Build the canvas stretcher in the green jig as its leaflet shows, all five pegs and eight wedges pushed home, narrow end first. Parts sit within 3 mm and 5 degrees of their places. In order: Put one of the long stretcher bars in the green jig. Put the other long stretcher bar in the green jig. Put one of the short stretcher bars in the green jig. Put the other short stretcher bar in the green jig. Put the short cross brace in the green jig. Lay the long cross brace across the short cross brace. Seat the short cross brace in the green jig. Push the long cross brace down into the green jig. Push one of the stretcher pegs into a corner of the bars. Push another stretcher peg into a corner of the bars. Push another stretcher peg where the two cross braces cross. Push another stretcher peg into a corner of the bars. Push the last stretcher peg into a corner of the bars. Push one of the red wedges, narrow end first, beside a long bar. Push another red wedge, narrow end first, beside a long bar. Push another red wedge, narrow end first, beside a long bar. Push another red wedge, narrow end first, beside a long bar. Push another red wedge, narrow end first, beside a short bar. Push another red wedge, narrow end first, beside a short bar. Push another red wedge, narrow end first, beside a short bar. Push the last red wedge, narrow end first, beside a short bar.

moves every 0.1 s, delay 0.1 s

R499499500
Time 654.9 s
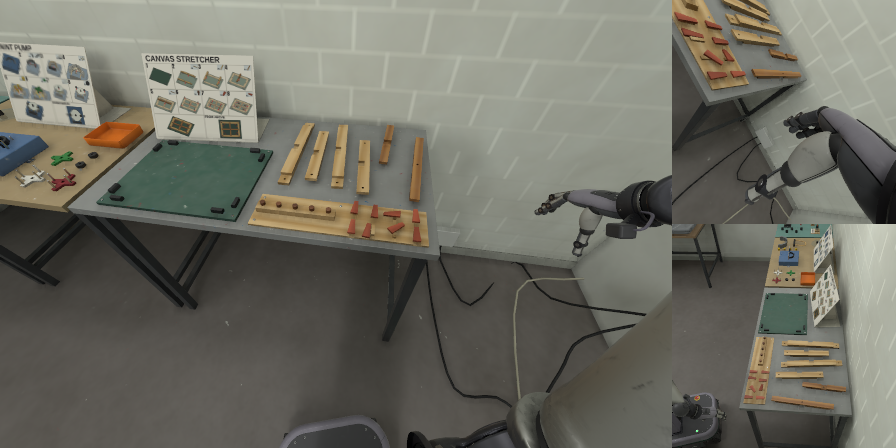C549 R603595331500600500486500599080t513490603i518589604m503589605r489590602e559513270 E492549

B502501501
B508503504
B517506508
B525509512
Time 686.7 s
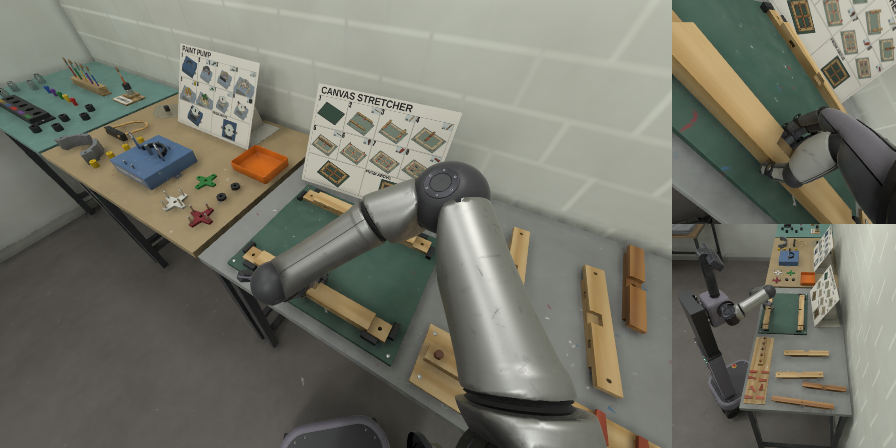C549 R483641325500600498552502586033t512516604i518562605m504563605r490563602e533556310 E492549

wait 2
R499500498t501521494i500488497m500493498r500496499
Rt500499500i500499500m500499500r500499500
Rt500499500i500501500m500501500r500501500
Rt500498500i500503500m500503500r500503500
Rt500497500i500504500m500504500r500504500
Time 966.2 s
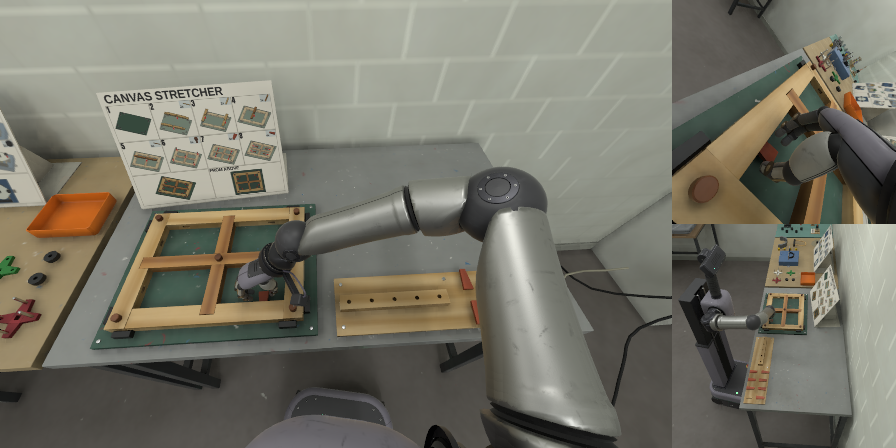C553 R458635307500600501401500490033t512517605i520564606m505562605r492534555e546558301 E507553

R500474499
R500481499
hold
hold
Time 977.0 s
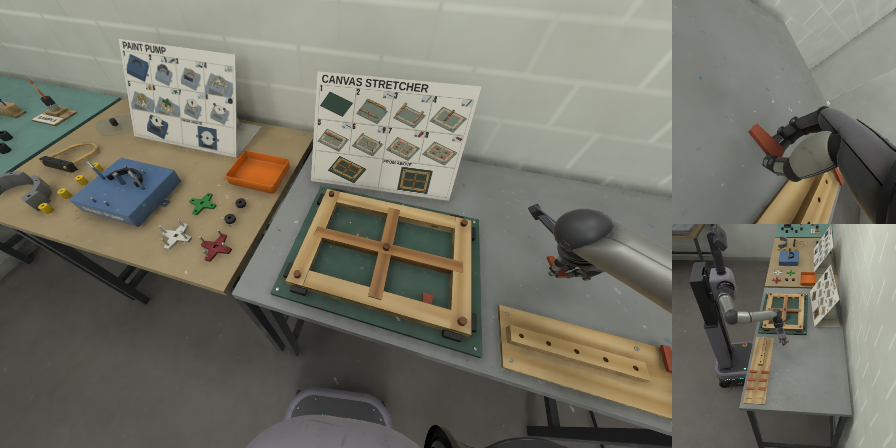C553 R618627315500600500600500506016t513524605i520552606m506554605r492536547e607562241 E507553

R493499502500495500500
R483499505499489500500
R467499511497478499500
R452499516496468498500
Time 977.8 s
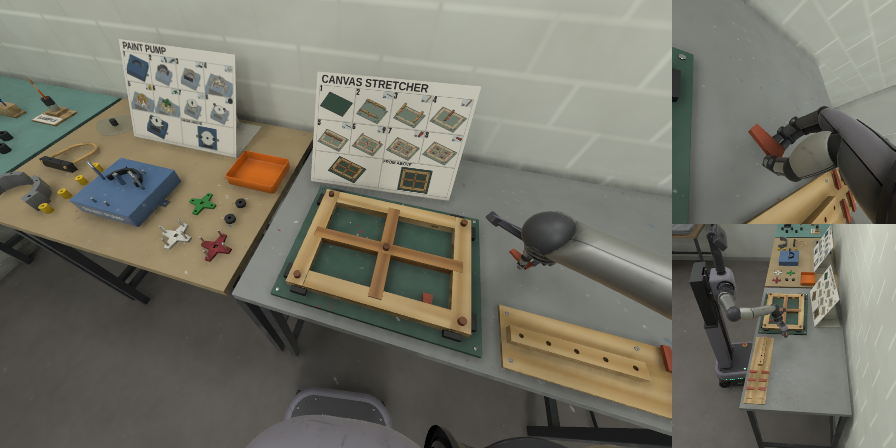C553 R596627322505600495584499554016t513524605i520552606m506554605r492536547e604554249 E507553

R413500523495444495500
R412500522496444494500
R411500519497444493500
R410500517498444493500
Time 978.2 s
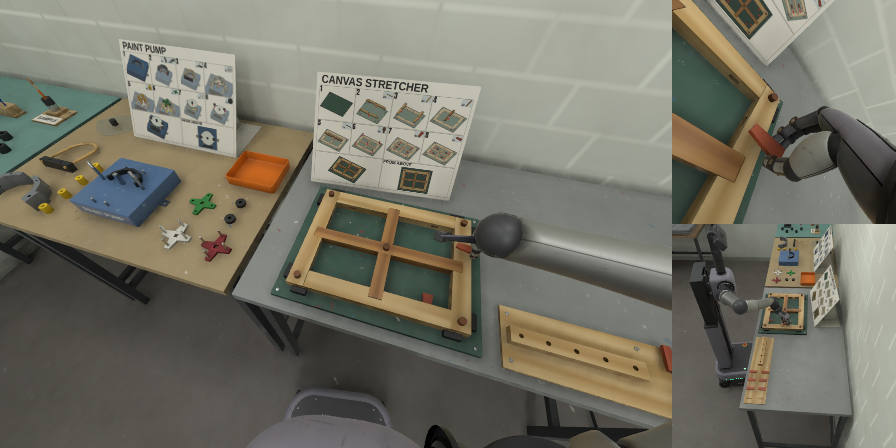C553 R570627330515599495538499593016t513524605i520552606m506554605r492536547e597547261 E507553

R410500514500444493500
R410500510501444493500
R411500505502444493500t500510497i500495498m499496499
R411500501503444493500
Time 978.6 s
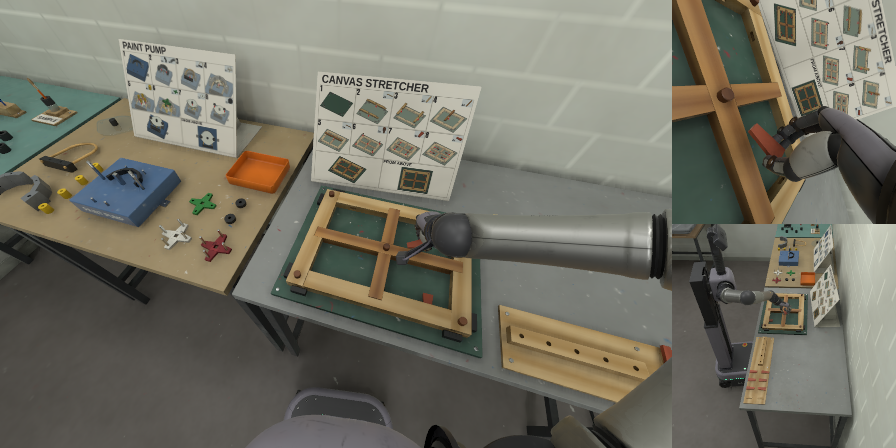C553 R543627335523597506478499598016t513524605i520552606m506554605r492536547e587542274 E507553

R412500495505444494500
R414500490506444494500
R421500485506448496500
R430502483506453497500
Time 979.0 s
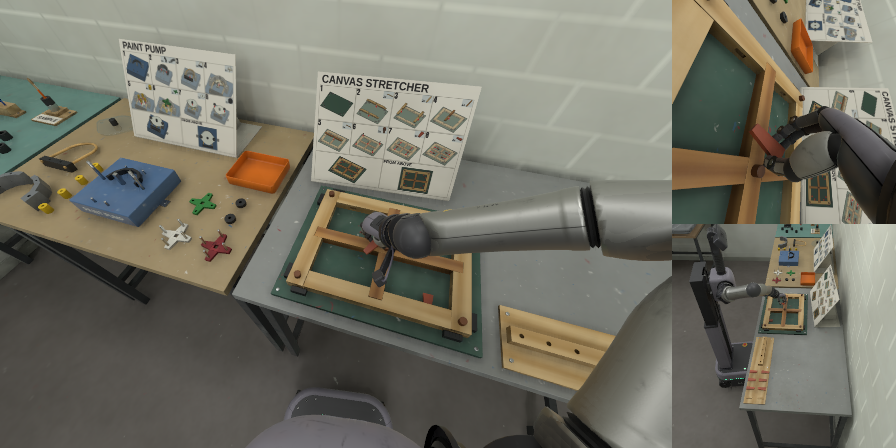C553 R516628334521595525426499567016t513524604i520552605m505554606r492536547e575539283 E507553

R447510484505464498500
R463518488503475499500
R479523492502486500500
R490523496501493500500
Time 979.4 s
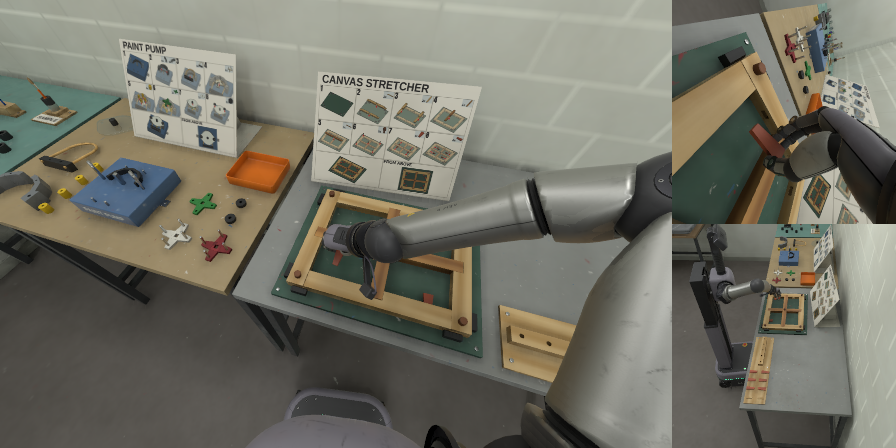C553 R500630330513593535407499537016t513524604i520552605m505554606r492536547e570541288 E507553

R496517498
hold
hold
hold
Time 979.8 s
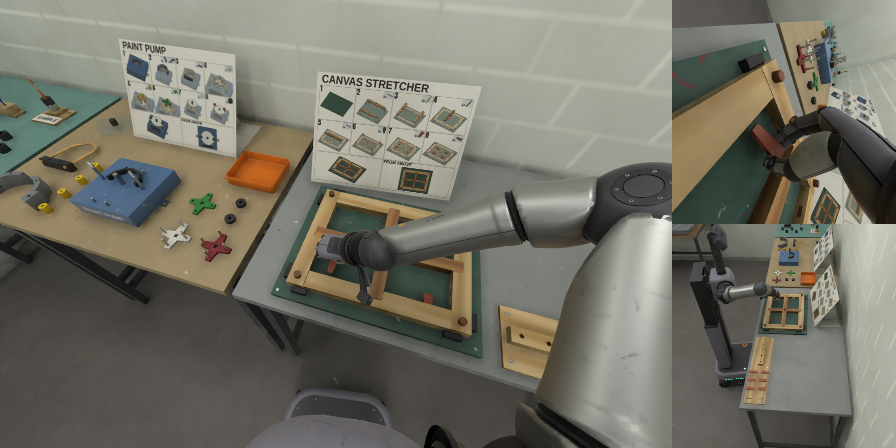C553 R497636329511593536405499531016t513524604i520552605m505554606r492536547e570548291 E507553

R499500500
hold
R499500499
R499501497502499499500
R498502494503498498500
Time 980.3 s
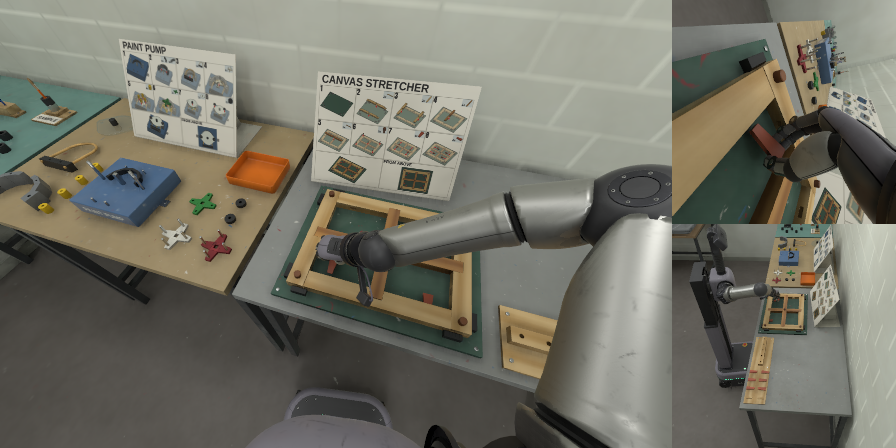C553 R497637329511592537405499531016t513524604i520552605m505554606r492536547e570548291 E507553

R498502493503498498500
R498501493
R498499494501499499500
R498497495
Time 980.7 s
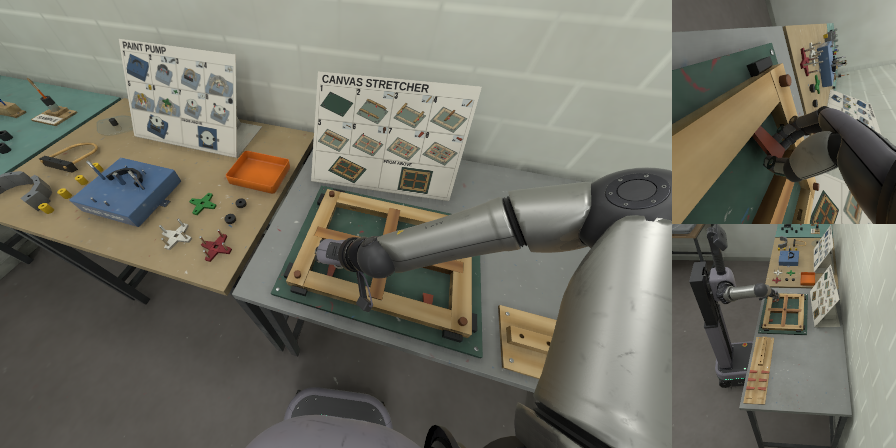C553 R497637327512591539404500529016t513524604i520552605m505554606r492536547e571549291 E507553

R498496496
R498496497
R499498498496500501500
R500499500492500502500
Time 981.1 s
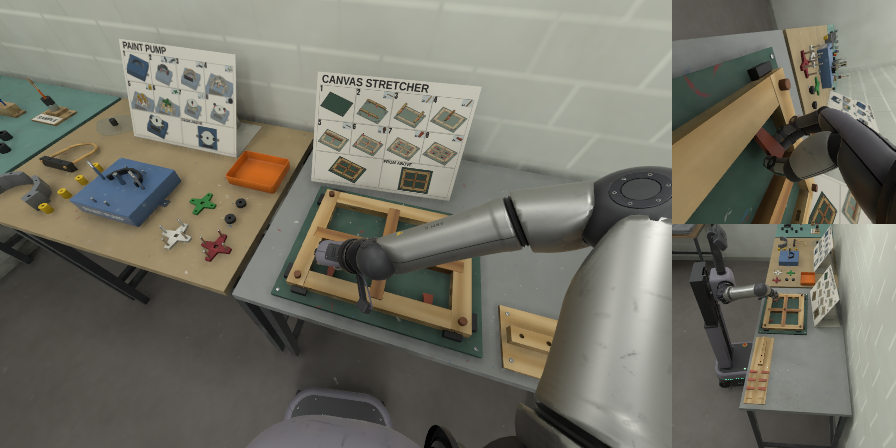C553 R497636326512591539404500529016t513524604i520552605m505554606r492536547e571549291 E507553

R500501502488500503500
R500502502486500504500
R499502502486500505500
R499503502486500505500
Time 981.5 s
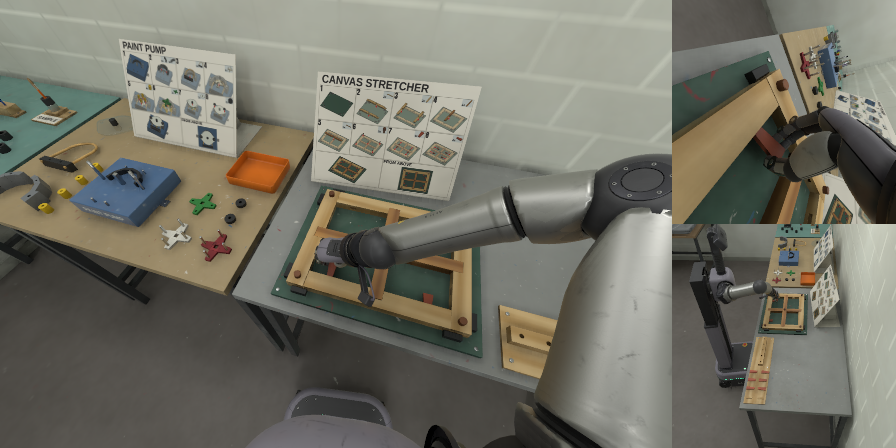C553 R497637326509596528404500529016t513524604i520552605m505554606r492536547e568545291 E507553

R499503501487500504500
R499504500487500504500
R499504498488500503500
R499504497489500503500
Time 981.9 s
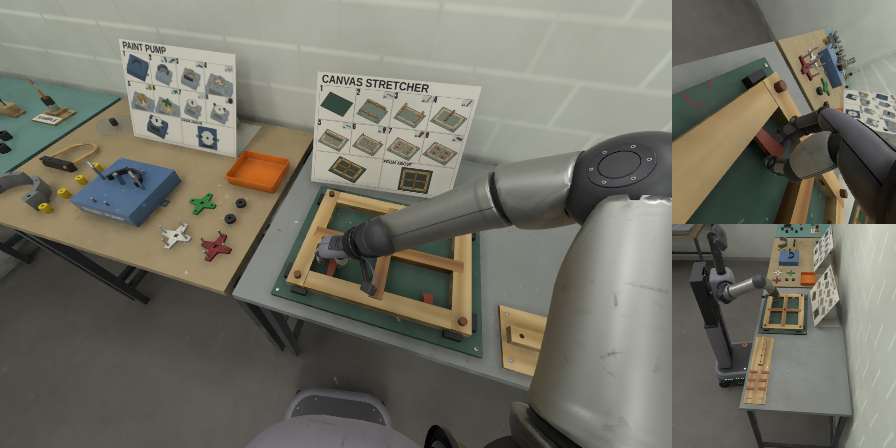C553 R497639326503599512404500528016t513524604i520552605m505554606r492536547e559539291 E507553

R499503497492501502500
hold
hold
Rt502510498m500495498
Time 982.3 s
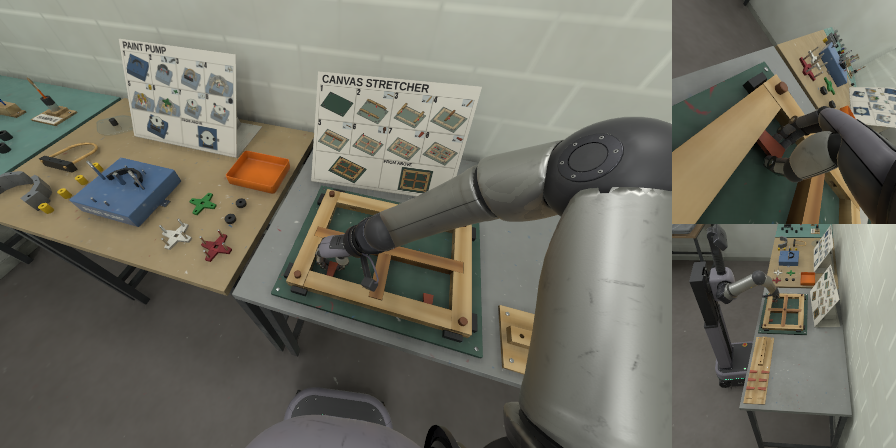C553 R496640325501600505404500529016t513524604i520552605m505554606r492536547e555537292 E507553

hold
hold
hold
hold
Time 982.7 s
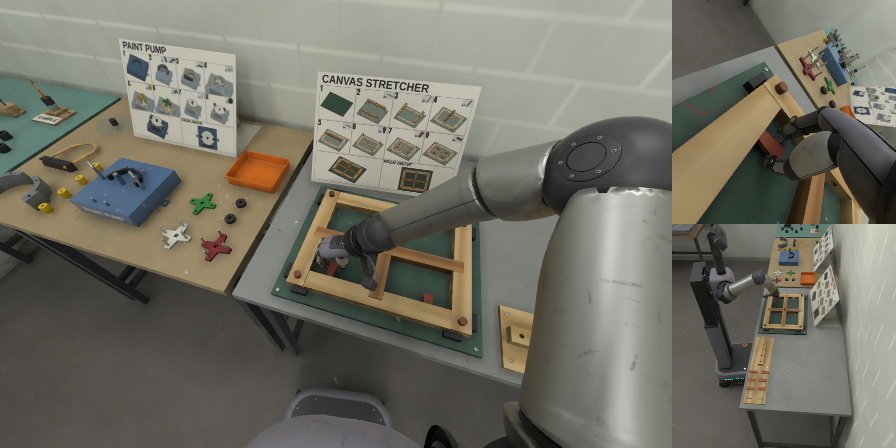C553 R496640325501600504404500529016t513524605i520552605m505554605r492536547e555537292 E507553

R500500499
hold
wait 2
R499500497500499500500
R498500496499498500500
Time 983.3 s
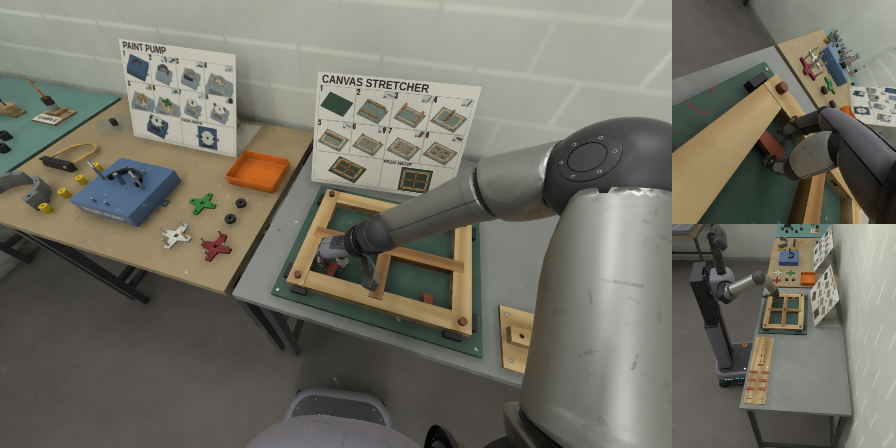C553 R497640325502600505404500529016t513524605i520552605m505554605r492536547e555537292 E507553

R497500493499497500500
R496500492499497500500
R496500491499497500500
R496500492499497500500
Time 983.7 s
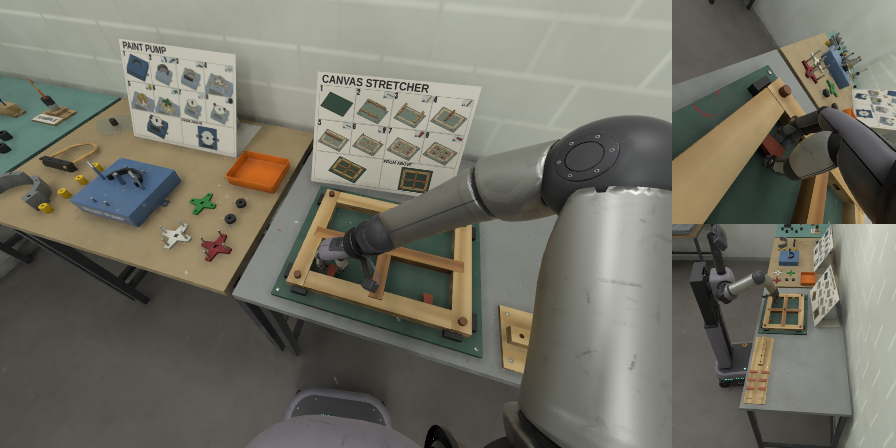C553 R496640323501600504404500526016t513524605i520552605m505554605r492536547e554537292 E507553

R497500494
hold
R499500498500499500500
hold
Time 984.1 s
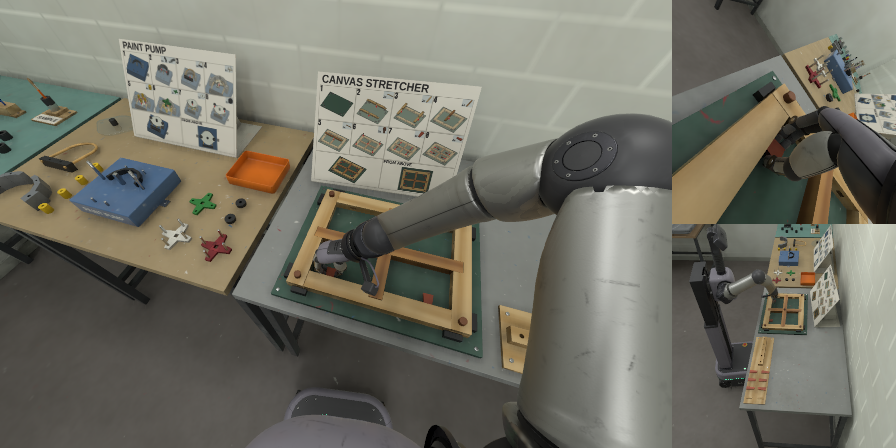C553 R495640321501600503403500524016t513524605i520552605m505554605r492536547e553536291 E507553

hold
Rt500507498i499496499m500496498
Rt500503500i500499500m500499500
Rt500499500i500501500m500501500
Rt500498500i500502500m500502500
Rt500497500i500504500m500504500
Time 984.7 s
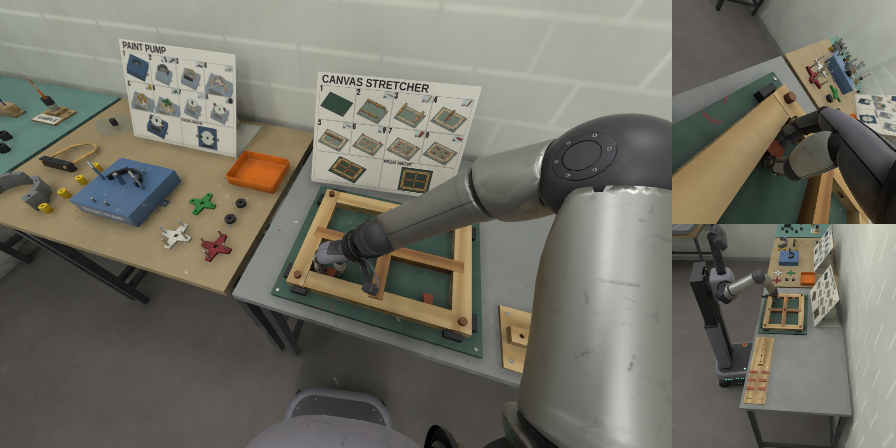C553 R495640321501600503403500524018t513523605i520553605m505555606r492536547e553536291 E507553

Rt500496500i500505500m500505500
Rt500495500i500508500m500506500r500499504
Ri500509500
Rt500498500m500502500r500499505
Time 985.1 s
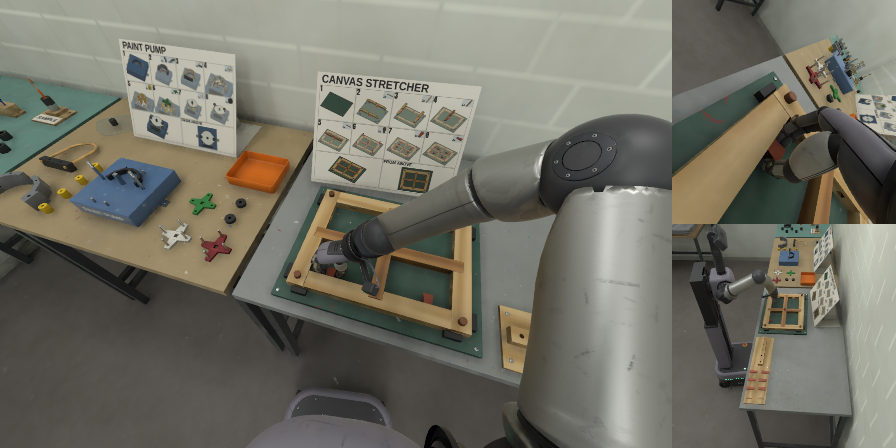C553 R495640321501600503403500524026t513519605i520557605m505559606r492536548e553536291 E507553

Ri501505500r500499504
R499498499r500499504
R499494500
R499488500i501501500
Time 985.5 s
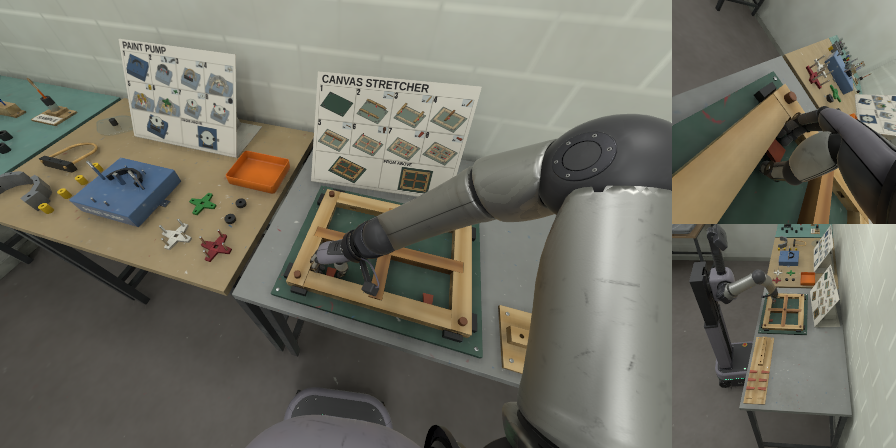C553 R495640321501600503403500524033t513517605i520564605m505561606r492534554e553536291 E507553

R499479501i501500500
R500471501i500498500
R500470501i499497500
R500473500e489476483
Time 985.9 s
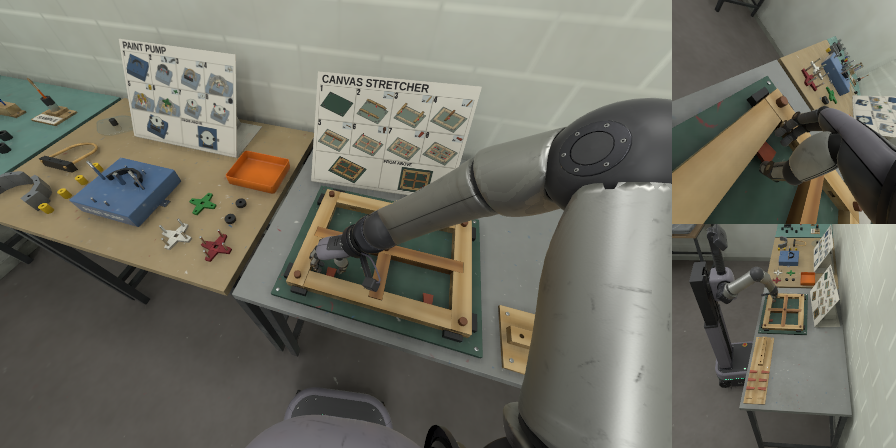C553 R495635322501600503403500524033t513517605i521564605m505561606r492534555e551531289 E507553

R500481499e493485488
Ri500499500
hold
hold
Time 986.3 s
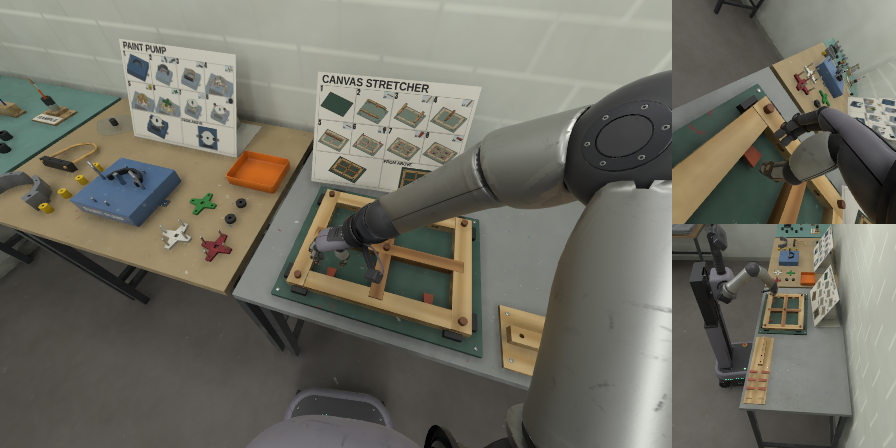C553 R495628322501600503403500524032t513517605i520561605m505561606r492534555e548525284 E507553

hold
E499500
E484499
E457496
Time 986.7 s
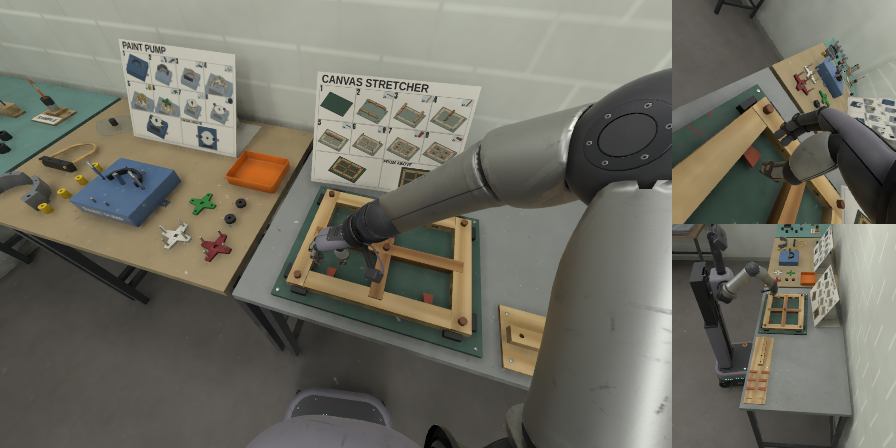C553 R494628322501600503403500522031t513517605i520561605m505561606r492534555e547525285 E506553

E423493
E392491
E370489
E359488
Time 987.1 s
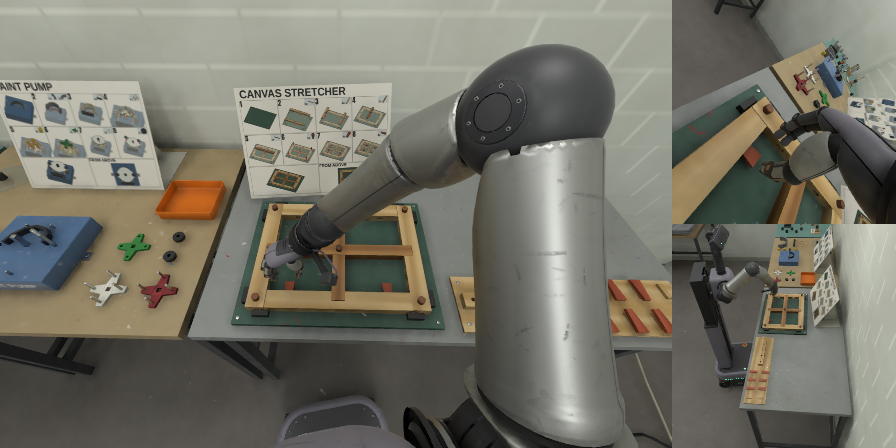C551 R466628315500600503401500490031t513517605i520561605m505561606r492534555e528525297 E487552

E360488
E375490
E401492
E436495
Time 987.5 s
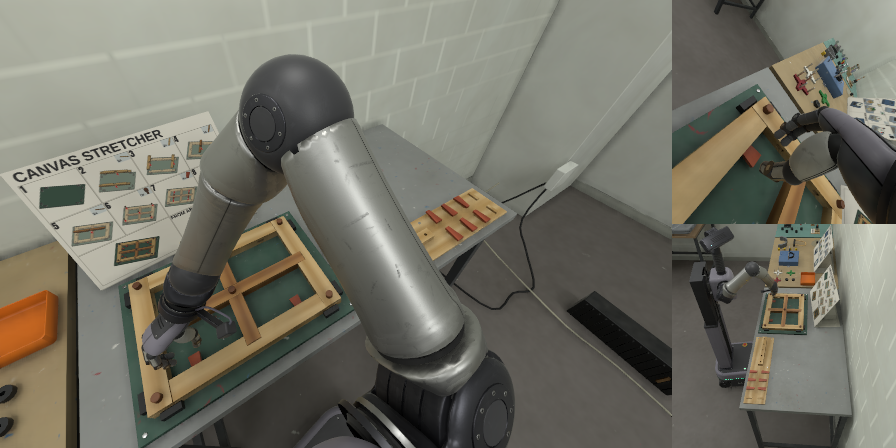C548 R423629278498600503426500432031t513517605i520561605m505561606r492534555e483526301 E450549

hold
hold
hold
hold
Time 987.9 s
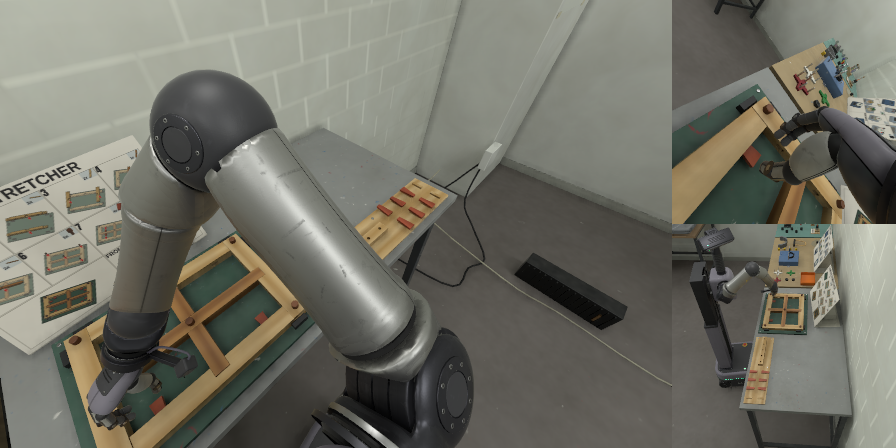C548 R418629270498600502434500425031t513517605i520561605m505561606r492534555e476526299 E444548

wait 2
R502499504500501500500
R504499510499502499500
R510499523498505498500
R517499537497508497500
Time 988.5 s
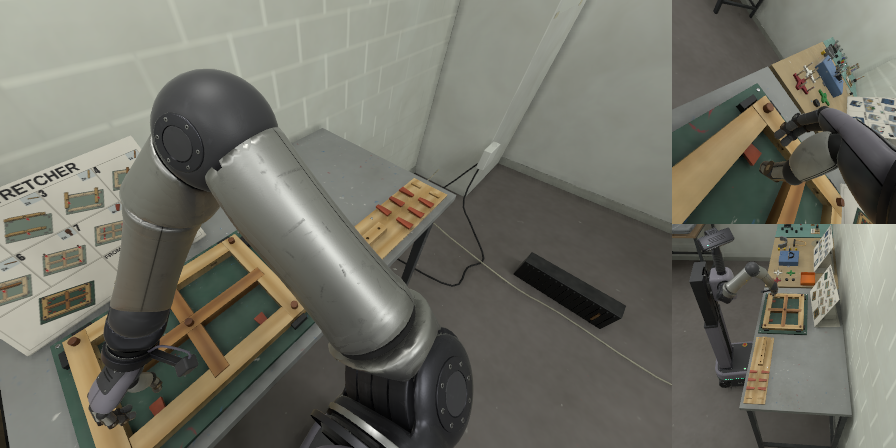C548 R419629271498600502434500425031t513517605i520561605m505561606r492534555e477526300 E444548

R525499553496512497500e526497522
R532499564496516496500e533497526
R538499570495520496500
R542500572495523496500
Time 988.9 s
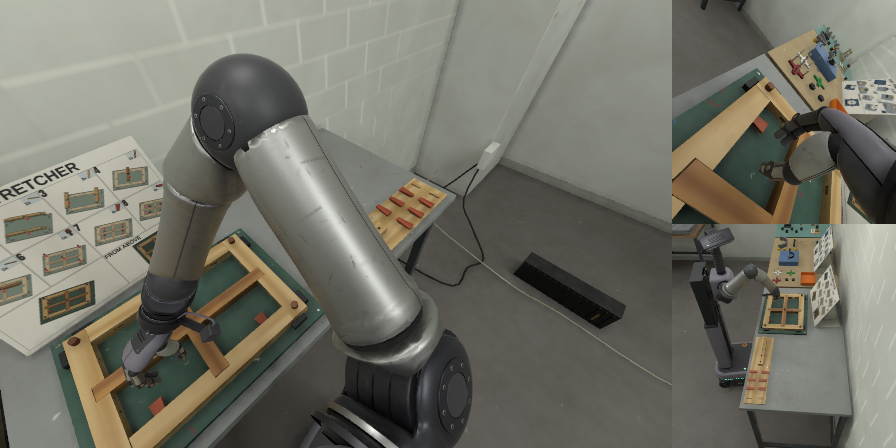C548 R425629285501600498426500433031t513517605i520561605m505561606r492534555e483525305 E444548

R545500571495525497500
R548500570495527498500e546499521
R550499568495530499500e549500519
R553499567496533499500e551501516
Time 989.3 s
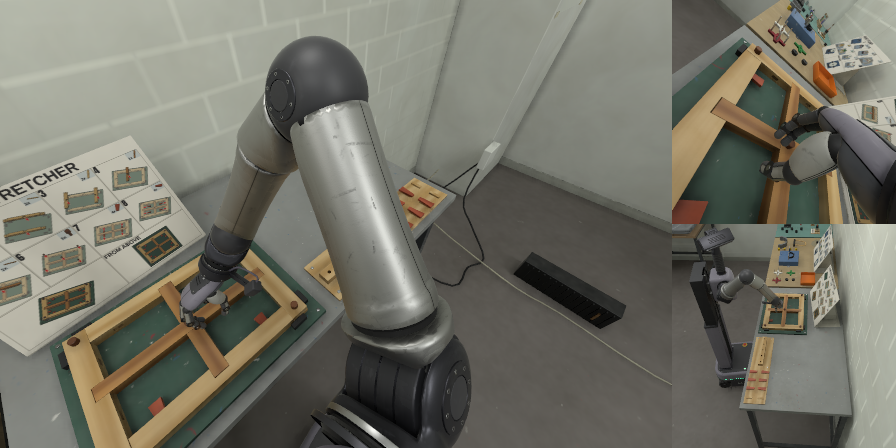C548 R441629311503600491409499458031t513517605i520561605m505561606r492534555e501524314 E444548

R555500565497536500500
R557500563497538500500
R559500560498540500500
R561500558499542500500e544500497
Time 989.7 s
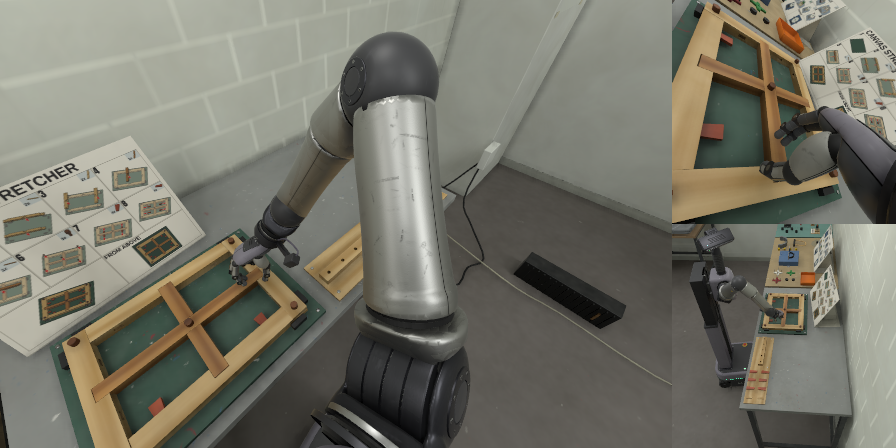C548 R455629329498599486400497491031t513517605i520561605m505561606r492534555e513525317 E444548

R563500556500544500500e533497493
R564500555501546500500e519494491
R566499554501548500500e502492491
R567499553502550499500e484491493
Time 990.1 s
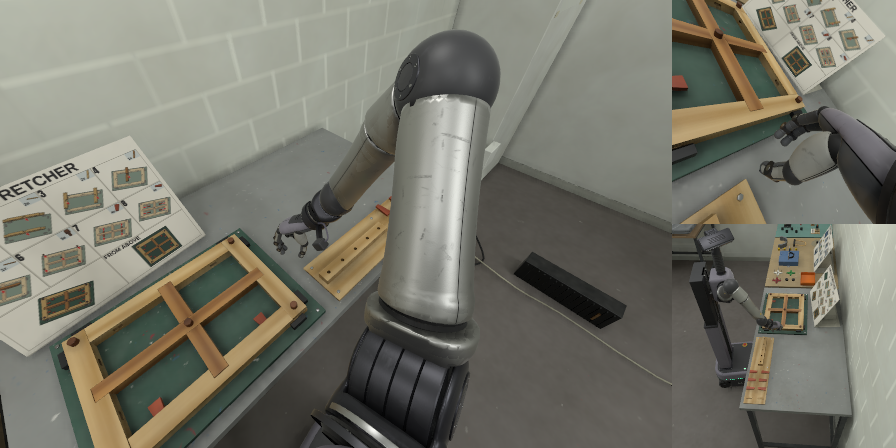C548 R477629350490599487410497543031t513517605i520561605m505561606r492534555e524523315 E444548

R569498553503551498500e465494497
R569498552504552497500e459499501
R569497552504553496500e465504504
R569497550503553495500e474508507
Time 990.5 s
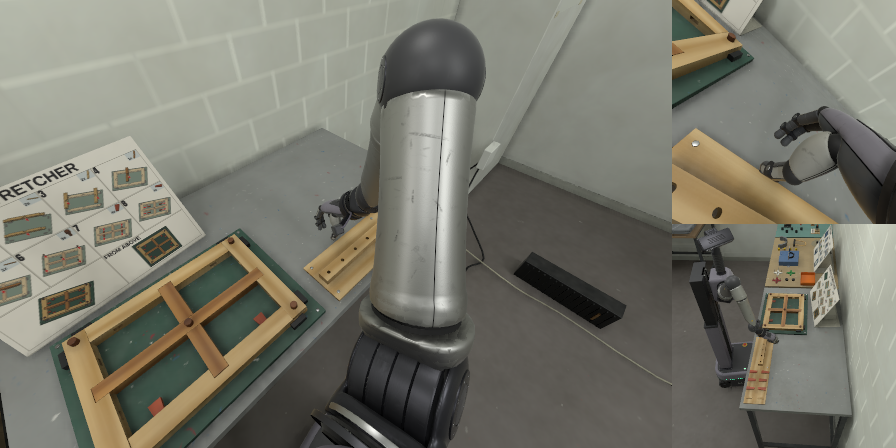C548 R499629366487599495446497584031t513517605i520561605m505561606r492534555e515522315 E444548

R569497549502554495500
R569497548501554495500
R569497548500554494500
R568497548499554494500
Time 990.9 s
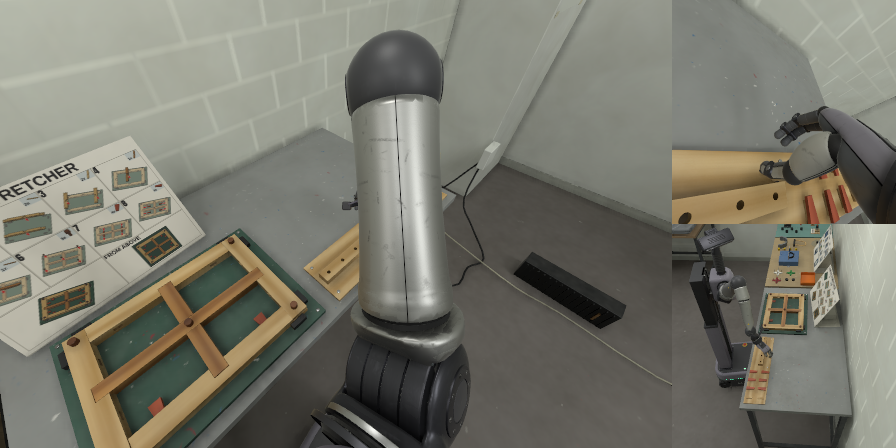C548 R518629380491600502494498600031t513517605i520561605m505561606r492534555e511525317 E444548

R565497546498552495500
R559498542497548496500
R547501534497538497500
R534505524498528498500
